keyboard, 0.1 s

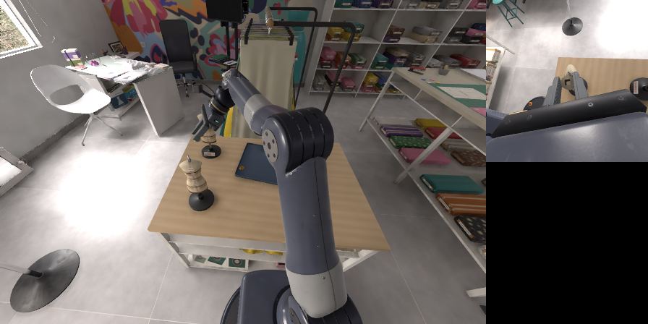R -169 377 508, -66 73 -19, -27 1 96, 25. Base. Head 6 45. Camera 1534, 0 71 70, 100 0 0

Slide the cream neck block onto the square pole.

> a1 f12 s1 x24 B 0 1 0.0
